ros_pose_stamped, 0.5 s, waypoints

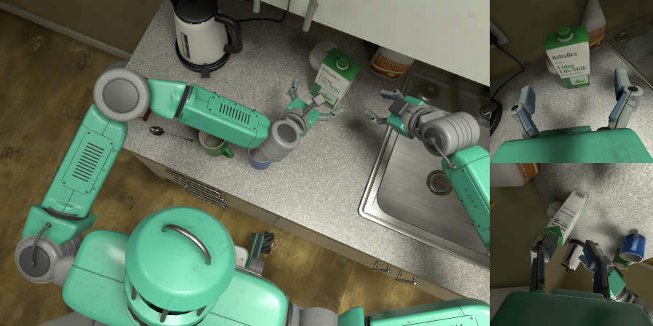R 575 -303 231, 47 49 -73, -87 35 -33, 44. L 579 -165 180, 84 -29 -45, -33 -94 -1, 116. Base. Camera 147 -102 1043, 23 7 -97, 30 -95 0
right_pose: {position: {x: 0.5753, y: -0.3030, z: 0.2305}, orientation: {x: -0.566, y: 0.739, z: 0.053, w: 0.361}}
right_gripper: {position: 0.0442}
left_pose: {position: {x: 0.5787, y: -0.1650, z: 0.1803}, orientation: {x: 0.840, y: -0.146, z: 0.515, w: 0.085}}
left_gripper: {position: 0.1157}
base: {forward: 0.0000, left: 0.0000, turn_left: 0.000}

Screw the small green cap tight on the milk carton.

right_pose: {position: {x: 0.5765, y: -0.3027, z: 0.2294}, orientation: {x: -0.566, y: 0.740, z: 0.053, w: 0.359}}
left_pose: {position: {x: 0.5787, y: -0.1646, z: 0.1803}, orientation: {x: 0.840, y: -0.145, z: 0.516, w: 0.086}}
base: {forward: 0.0000, left: -0.0001, turn_left: 0.000}
